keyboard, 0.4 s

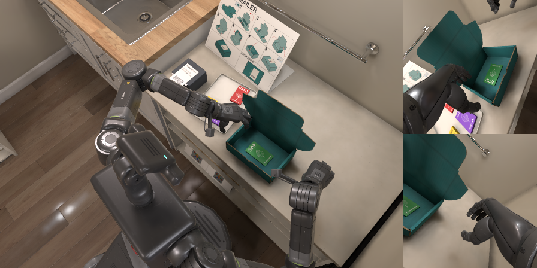R 282 1025 345, 11 98 14, 61 -18 77, 40, tips 15 19 124, 21 75 126, 3 74 125, -13 75 121, -28 77 109. L 37 1052 555, 9 100 1, -98 9 -16, 70, tips 15 -5 124, 21 -89 126, 4 -90 125, -13 -90 122, -27 -91 109. Base. Camera 1979, -8 89 45, 100 9 0

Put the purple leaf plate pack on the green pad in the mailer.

R> a1 L> a35 f38 w69 i1 e26 j3
